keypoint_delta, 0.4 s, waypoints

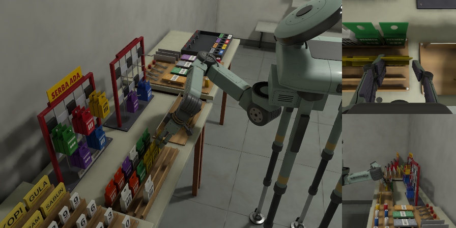R -40 891 1035, -47 87 18, 35 0 94, 60. Base. Camera 1729, 0 59 81, 100 0 0

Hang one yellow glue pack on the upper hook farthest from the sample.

R501500500503500509496500490
